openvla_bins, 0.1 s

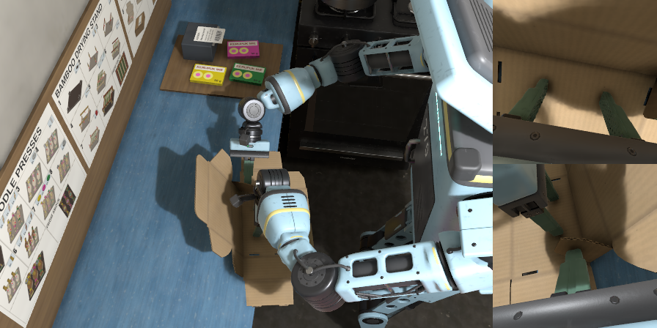R 4 49 1408, -5 98 20, -100 -4 -6, 0. L 30 161 1376, -18 55 82, 1 -83 56, 72. Base. Camera 2048, -1 -56 -83

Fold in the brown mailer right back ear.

125 135 127 129 127 130 0 128 128 128 128 128 128 168 128 128 128
